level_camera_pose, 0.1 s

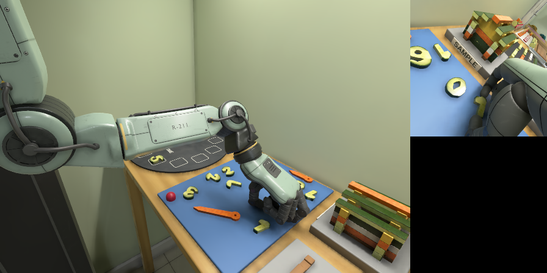R 166 405 387, 2 100 -1, 80 -2 -60, 23, tips 22 27 128, 22 85 130, 8 53 87, -14 49 77. Base. Camera 1270, 0 44 90, 100 0 0
R542601347502600499580498440023t500500500i500500500m500500500r500500500 B500500500

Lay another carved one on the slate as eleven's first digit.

R541602346502600499580498440020t500501500i500497499m500500496r500500497
